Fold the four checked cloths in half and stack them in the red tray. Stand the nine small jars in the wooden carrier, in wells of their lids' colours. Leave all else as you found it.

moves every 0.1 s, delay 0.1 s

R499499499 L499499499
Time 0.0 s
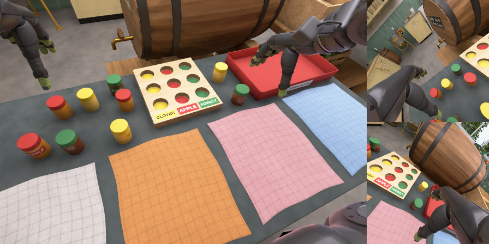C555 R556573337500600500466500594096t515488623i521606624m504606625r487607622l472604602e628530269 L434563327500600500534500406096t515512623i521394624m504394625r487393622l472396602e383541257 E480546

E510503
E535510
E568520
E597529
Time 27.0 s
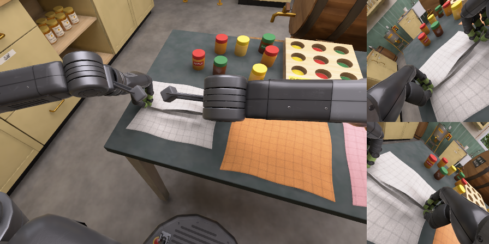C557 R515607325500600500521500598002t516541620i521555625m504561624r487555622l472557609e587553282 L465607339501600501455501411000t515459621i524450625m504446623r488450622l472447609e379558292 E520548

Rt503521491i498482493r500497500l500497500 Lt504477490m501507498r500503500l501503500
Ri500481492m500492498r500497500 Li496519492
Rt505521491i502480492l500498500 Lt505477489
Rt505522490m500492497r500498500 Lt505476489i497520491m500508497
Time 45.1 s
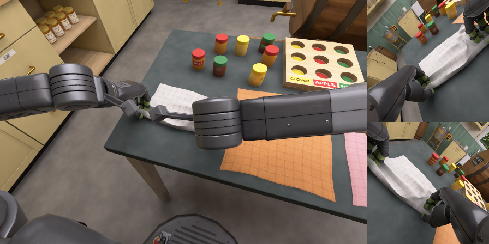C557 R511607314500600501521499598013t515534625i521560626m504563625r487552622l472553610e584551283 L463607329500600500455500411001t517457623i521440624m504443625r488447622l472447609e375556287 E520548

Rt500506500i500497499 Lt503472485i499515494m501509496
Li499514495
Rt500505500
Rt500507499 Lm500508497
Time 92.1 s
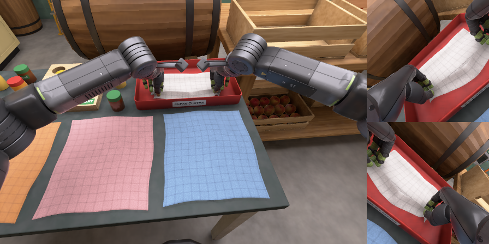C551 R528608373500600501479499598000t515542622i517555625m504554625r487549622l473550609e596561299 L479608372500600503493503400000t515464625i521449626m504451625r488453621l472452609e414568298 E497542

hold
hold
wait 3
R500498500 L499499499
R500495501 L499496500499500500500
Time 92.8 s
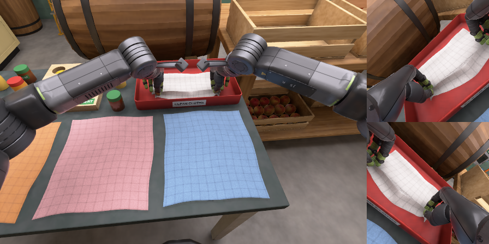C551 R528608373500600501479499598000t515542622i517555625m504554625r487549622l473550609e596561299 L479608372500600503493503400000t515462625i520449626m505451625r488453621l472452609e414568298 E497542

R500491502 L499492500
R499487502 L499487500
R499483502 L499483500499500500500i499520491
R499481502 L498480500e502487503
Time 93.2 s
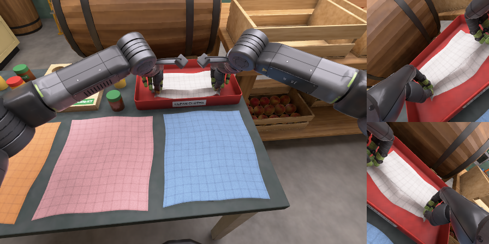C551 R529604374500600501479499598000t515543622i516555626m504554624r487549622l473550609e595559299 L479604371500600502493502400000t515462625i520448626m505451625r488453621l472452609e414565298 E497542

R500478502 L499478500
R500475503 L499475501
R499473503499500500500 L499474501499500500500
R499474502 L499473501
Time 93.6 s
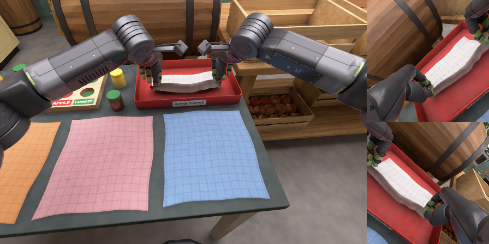C551 R529597375500600501479499598000t515543622i516555626m504554624r487549622l473550609e594556300 L478597372500600501493501400000t515462625i521449626m505451625r488453621l472452609e415561299 E497542

R499474501 L499474501
R500474501 L500473501
R500473500 L500474500
R500473501 L500473500
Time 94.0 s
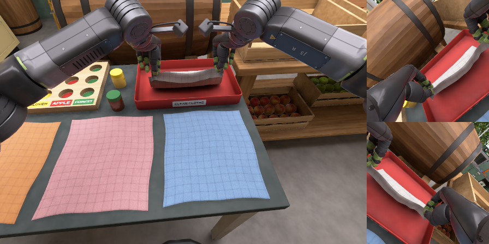C551 R528587376500600500479500598000t515543622i516555626m504554624r487549622l473550609e593551301 L478586373500600500493500400000t515462625i521449626m505451625r488453621l472452609e416556300 E497542

R499473501 L499474500
R499474500 L499474500e504484501
R500474499 L499474500
R500473498 L500473499
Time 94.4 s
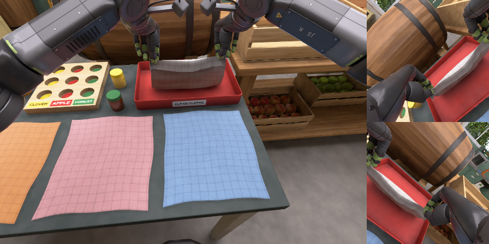C551 R528576377500600500479500598000t515543622i516555626m504554624r487549622l473550609e591546301 L478576373500600500493500400000t515462625i521449626m505451625r488453621l472452609e418551300 E497542

R500473498 L500473497
R500474497 L500474496
R500474496 L500474496
R500473495 L500474496
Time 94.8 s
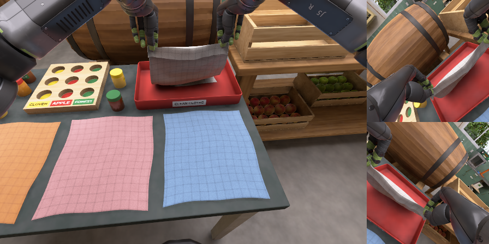C551 R529565376500600500479500598000t515543622i516555626m504554624r487549622l473550609e589540301 L478565373500600500493500400000t515462625i521449626m505451625r488453621l472452609e420543300 E497542

R500474495 L500473495
R499474494 L500474494
R499475493 L500475493
R500474493 L500475493
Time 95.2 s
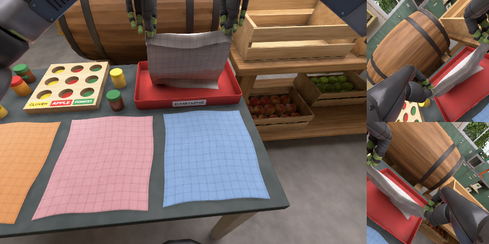C551 R529556375500600500479500598000t515543622i516555626m504554624r487549622l473550609e588536301 L479556371500600500493500400000t515462625i521449626m505451625r488453621l472452609e421539300 E497542

R501477493 L500476493e503484497
R500479494 L500479494
R500483495 L499483495
R499485496 L500486495
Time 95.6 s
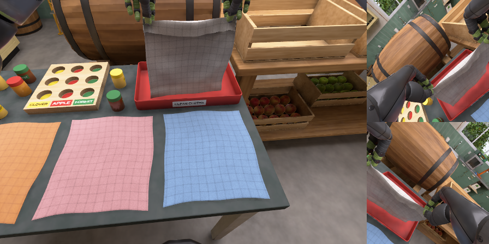C551 R529546373500600500479500598000t515543622i516555626m504554624r487549622l473550609e587530300 L479546369500600500493500400000t515462625i521449626m505451625r488453621l472452609e423533299 E497542

R500489496 L499489496
R499492497 L499492497
R500495498 L500495498
hold
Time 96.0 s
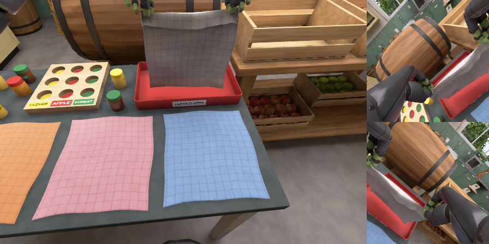C551 R529543372500600500479500598000t515543622i516555626m504554624r487549622l473550609e586529300 L479543368500600500493500400000t515462625i521449626m505451625r488453621l472452609e423531299 E497542

hold
L499499499
hold
hold
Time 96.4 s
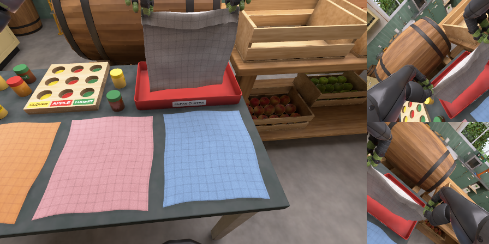C551 R529542372500600500479500598000t515543622i516555626m504554624r487549622l473550609e586529300 L479542368500600500493500400000t515462625i521449626m505451625r488453621l472452609e423531299 E497542

hold
R498499498
L499499498
hold
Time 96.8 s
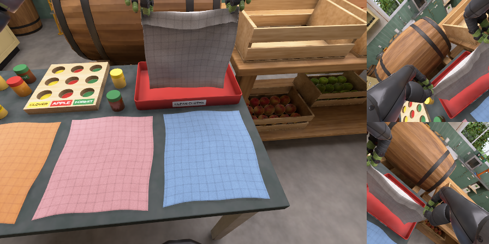C551 R529542372500600500479500598000t515543622i516555626m504554624r487549622l473550609e586529300 L479542368500600500493500400000t515462625i521449626m505451625r488453621l472452609e423531299 E497542

L499499499
L499499499
hold
hold
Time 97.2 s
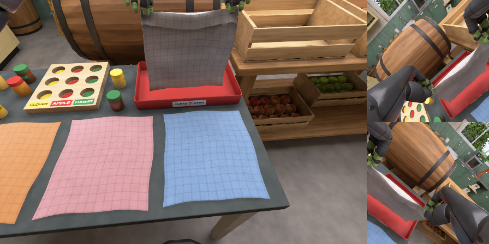C551 R529542371500600500479500598000t515543622i516555626m504554624r487549622l473550609e586529300 L479542368500600500493500400000t515462625i521449626m505451625r488453621l472452609e423531299 E497542

hold
hold
hold
hold
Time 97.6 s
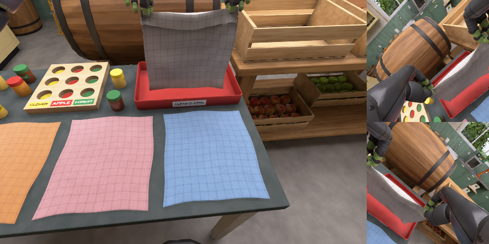C551 R529542371500600500479500598000t515543622i516555626m504554624r487549622l473550609e586529300 L479542368500600500493500400000t515462625i521449626m505451625r488453621l472452609e423531299 E497542

hold
hold
hold
hold
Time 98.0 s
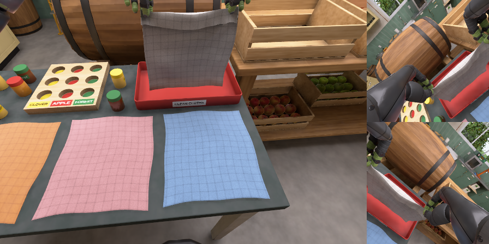C551 R529542371500600500479500598000t515543622i516555626m504554624r487549622l473550609e586529300 L478542368500600500493500400000t515462625i521449626m505451625r488453621l472452609e423531299 E497542

hold
hold
hold
hold
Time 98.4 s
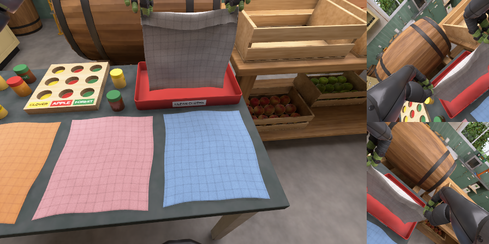C551 R529542371500600500479500598000t515543622i516555626m504554624r487549622l473550609e586529300 L478542368500600500493500400000t515462625i521449626m505451625r488453621l472452609e423531299 E497542

hold
hold
hold
hold
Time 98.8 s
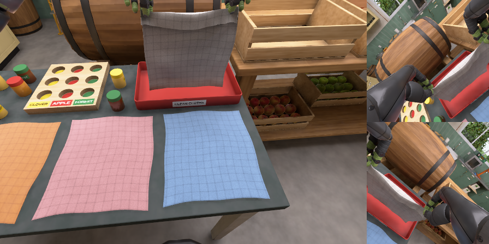C551 R529542371500600500479500598000t515543622i516555626m504554624r487549622l473550609e586529300 L478542368500600500493500400000t515462625i521449626m505451625r488453621l472452609e423531299 E497542

hold
hold
hold
hold
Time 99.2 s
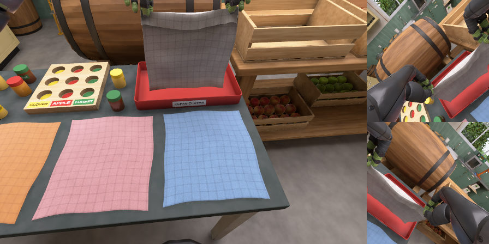C551 R529542371500600500479500598000t515543622i516555626m504554624r487549622l473550609e586529300 L478542368500600500493500400000t515462625i521449626m505451625r488453621l472452609e423531299 E497542

hold
hold
hold
hold
hold
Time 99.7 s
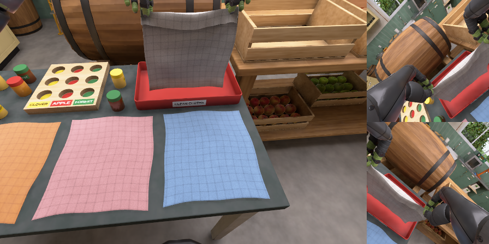C551 R529542371500600500479500598000t515543622i516556626m504554624r487549622l473550609e586529300 L478542368500600500493500400000t515462625i521449626m505451625r488453621l472452609e423531299 E497542

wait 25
R499502497 L500502497
R500505495 L500505495
R500509493 L500509493
R500511491 L500512490
R500512488 L500513488
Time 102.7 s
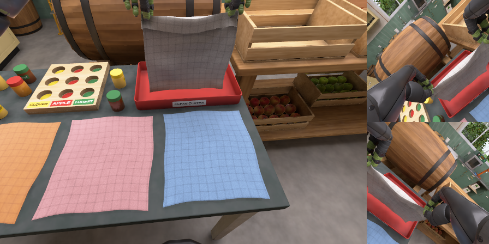C551 R529545370500600500479500598000t515543622i516556626m504554624r487549622l473550609e588530300 L479544367500600500493500400000t515462625i521449626m505451625r488453621l472452609e422533299 E497542

R501512486 L500512487
R501511485 L500510486
R501510485 L501510485
R501510486 L501510485
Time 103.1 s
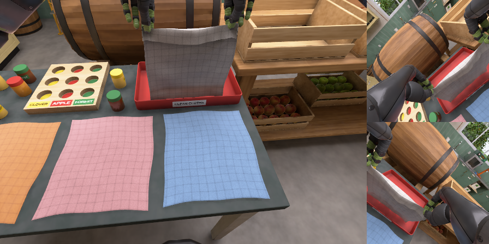C551 R529550365500600500479500598000t515543622i516556626m504554624r487549622l473550609e594534298 L479550361500600500493500400000t515462625i521449626m505451625r488453621l472452609e417537298 E497542

R500510486 L500510486
R500509488 L500509488
R500507489 L500508489
R500505491 L500505491
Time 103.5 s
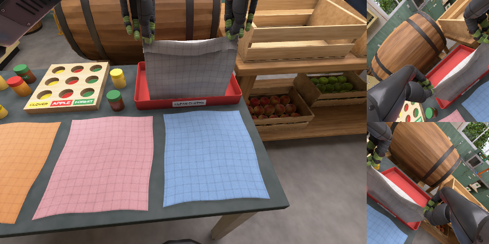C551 R529555360500600500479500598000t515543622i516556626m504554624r487549622l473550609e597536297 L479555356500600500493500400000t515462625i521449626m505451625r488453621l472452609e414540298 E497542

R500504494 L500504494
R500504498 L500504498
R500505502 L499505502
R499507506 L499507506
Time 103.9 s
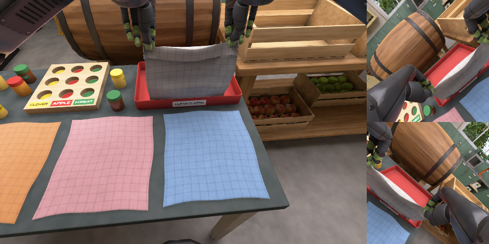C551 R529557358500600500479500598000t515543622i516556626m504554624r487549622l473550609e598537296 L479556355500600500493500400000t515462625i521449626m505451625r488453621l472452609e413541298 E497542

R499509508 L499509508
R498512510 L499513510
R498514512 L499515512
R499516514 L498516514
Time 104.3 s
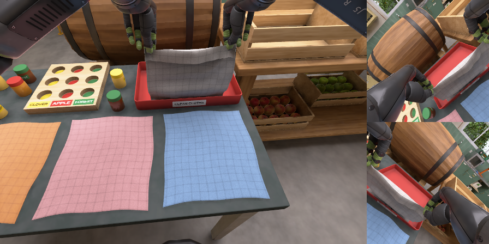C551 R529561362500600500479500598000t515543622i516556626m504554624r487549622l473550609e597539297 L479561358500600500493500400000t515462625i521449626m505451625r488453621l472452609e414543298 E497542

R499516515 L498515514e503506502
R498516514 L499515514e502506501
R498515514501500500500 L499516514
R499515514 L498516514
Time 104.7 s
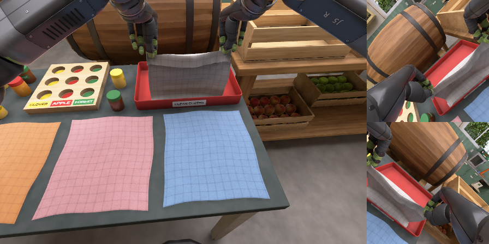C551 R529568368500600499479501598000t515543622i516556626m504554624r487549622l473550609e595542299 L479567364500600500493500400000t515462625i521449626m505451625r488453621l472452609e415546299 E497542

R499516514 L498515515
R498516514 L498515514
R498515514 L499516514
R498515514 L498515514
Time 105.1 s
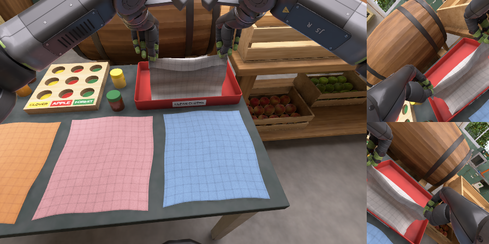C551 R528574374500600500479500598000t515543622i516556626m504554624r487549622l473550609e593545301 L478574370500600499493499400000t515462625i521449626m505451625r488453621l472452609e417549300 E497542

R499515515 L498515515
R499515515 L498515514
R499516514 L499516514
R498515514 L499516514
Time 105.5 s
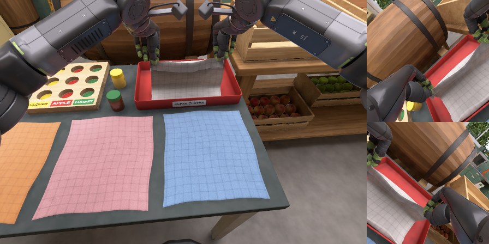C551 R528581380500600500479500598000t515543622i516556626m504554624r487549622l473550609e589548302 L478581377500600499493499400000t515462625i521449626m505451625r488453621l472452609e419553301 E497542

R498515514 L498516515
R499515515 L498515515
R499515514 L499515514
R499515514 L498515514
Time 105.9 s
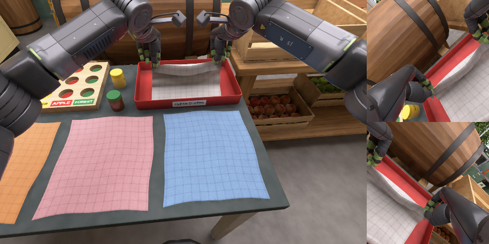C551 R527589388500600500479500598000t516543622i516556626m504553624r487549622l473550609e584552305 L477589384500600499493499400000t515462625i521449626m505451625r488453621l472452609e424556302 E497542

R498516514 L499515514
R498515515 L498515515
R498515514 L498515514
R499515514 L498516514
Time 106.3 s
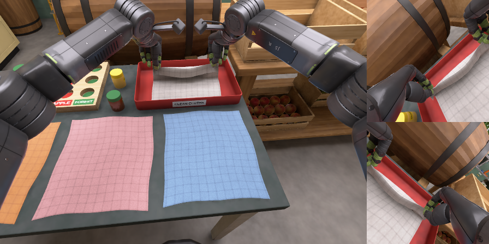C551 R527595394500600500479500598000t516543622i516556626m504553624r487549622l473550609e578555307 L477595390500600499493499400000t515462625i521449626m505451625r488453621l472452609e429559303 E497542

R499515514 L499515513
R499513513 L499513513
R499511510 L499510510
R499507507 L499507507
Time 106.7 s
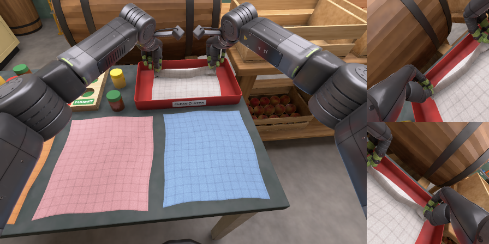C551 R527601399500600500479500598000t516543622i516556626m504553624r487549622l473550609e573557308 L477601395500600499493499400000t515462625i521449626m505451625r488453621l472452609e434560303 E497542

R499505504 L499505504
hold
hold
L499499499
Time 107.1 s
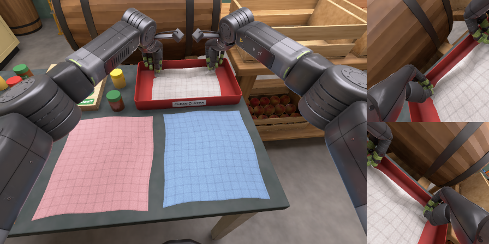C551 R526604402500600500479500598000t516543622i516556626m504553624r487549622l473550609e570558308 L476604398500600500493499400000t515462625i521449626m505451625r488453621l472452609e437561304 E497542

hold
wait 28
R500498498t503524488i503481492l500501500 L500498498t504468484i498518491m499507496r500499501l500499500
R500497498t502512495i503489496m500499499r500506500l499506501 L500497497t502481492i499508496m499499499r499493501l499494501
R500495497t500495500i504503499m500507500r500513501l499513501 L500495496t500500498i500494499m499489500r500487501l499487501
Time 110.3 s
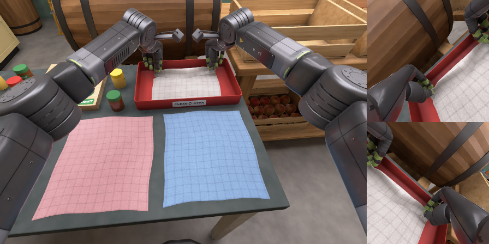C551 R526604401500600500479500598000t516543622i516556626m504553624r487549622l473551609e570558308 L476604398500600500493500400000t515461625i522449626m504452624r487452622l472451609e438561304 E497542

R500493496t499487502i503509500m500511501r500515500l500515500 L500493496t500510500i499488500r500485500l500484501
R500491496t498485502i503509499m500511501 L500491496t500513500i500486500m500486501l501490500
R500490497m500506501r500505499 L500490496t500511501i500490500m500489501r500494499l501494499
R499490497t500496501i501502500m500501500 L500490497t500504501i500497500r500497500l501497499e499493500
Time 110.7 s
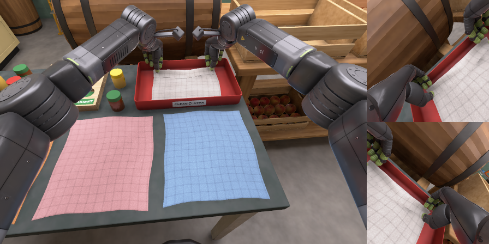C551 R527601401500600500479500598019t515530624i521564625m504565625r487564622l472566609e571557308 L476601397500600500493500400018t515470624i521435626m504439624r487437622l472436610e436560304 E497542

R499490497 L500490497i500501500e500493500
R500493497 L499493498t500499500m500501500
L499496498
hold
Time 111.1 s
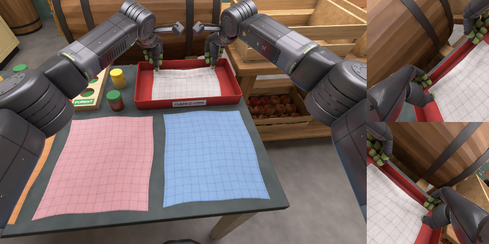C551 R527599400500600500479500598021t515528625i521565625m504565625r487565622l472567609e572555308 L476599397500600500493500400022t515471624i521435626m504434625r487435622l473433609e435558304 E497542

Lm500501500
hold
R500498496t500495500i500505500m500505500r500505500l500505500 L500498496t500506500i500494500m500495500r500494500l500494500
R500497492t500490500i500511500m500511500r500510500l500511500 L500497491t500511500i500489500m500489500r500490500l500488500
R501496486t500485500i500515500m500514500r500514500l501513500 L500497485t500516500i500484500m500485500r500488500l500484500
